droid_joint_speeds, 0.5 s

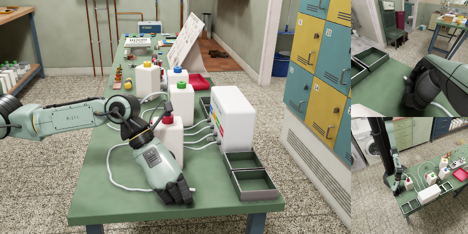R joints 34 14 90 -19 -68 76, 583 -386 0, 48 2 -88, -13 -99 -10, 10, tips 23 35 129, 24 77 131, 8 52 90, -13 48 80. Torso joints 647. Camera 293 -928 516, 39 81 -45, 90 -44 0

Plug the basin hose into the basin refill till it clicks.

[0.00, 0.00, -0.02, 0.00, 0.02, 0.01, 1.00, 0.003, 0.030, -0.015, 0.005, -0.028, -0.015, 0.000, -0.002, -0.009, 0.000, 0.000, -0.006, 0.000]
